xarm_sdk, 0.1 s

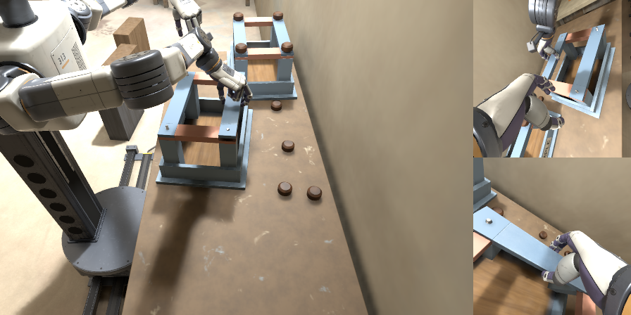R 571 31 203, -1 0 -100, 99 -13 -1, 44, tips 15 17 124, 24 76 125, 6 76 125, -10 43 56, -22 42 51. L 419 260 310, 0 0 -100, -65 76 0, 63, tips 15 -8 124, 24 -86 126, 6 -86 126, -10 -40 66, -21 -39 60. Camera 560 -798 821, 2 68 -73, 100 -3 -1
right.set_servo_cartesian([571.5, 30.6, 202.7, -179.3, 0.1, 82.4])
right.set_gripper_position(393)
right.move_thumb(14.6, 16.6, 124.3)
right.move_index(23.7, 75.9, 125.3)
right.move_middle(6.4, 76.0, 125.0)
right.move_ring(-10.0, 42.8, 55.9)
right.move_little(-21.9, 41.9, 50.7)
left.set_servo_cartesian([419.2, 260.0, 309.8, 179.9, 0.2, -139.7])
left.set_gripper_position(558)
left.move_thumb(14.9, -7.6, 124.1)
left.move_index(24.1, -85.6, 125.6)
left.move_middle(6.4, -85.5, 125.7)
left.move_ring(-9.8, -40.4, 65.9)
left.move_little(-21.0, -39.4, 59.6)

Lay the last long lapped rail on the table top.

right.set_servo_cartesian([569.6, 32.6, 200.7, -179.3, 0.1, 82.4])
right.set_gripper_position(262)
right.move_thumb(16.3, 42.4, 119.0)
right.move_index(22.5, 63.5, 123.1)
right.move_middle(5.7, 62.9, 121.5)
right.move_ring(-10.3, 42.1, 56.2)
right.move_little(-21.5, 41.9, 50.6)
left.set_servo_cartesian([419.5, 260.0, 309.6, 179.9, 0.1, -139.7])
left.set_gripper_position(559)
left.move_thumb(14.7, -7.7, 124.1)
left.move_index(24.0, -85.4, 125.6)
left.move_middle(6.4, -85.4, 125.7)
left.move_ring(-9.8, -40.4, 65.7)
left.move_little(-21.6, -39.4, 59.6)
